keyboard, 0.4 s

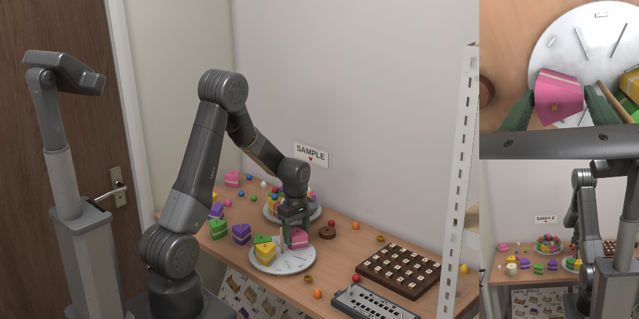R 115 948 1481, -1 100 0, -82 0 -57, 63. Base. Camera 999, -3 41 91, 100 7 0

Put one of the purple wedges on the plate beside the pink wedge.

> a7 r64 w5 q1 z7
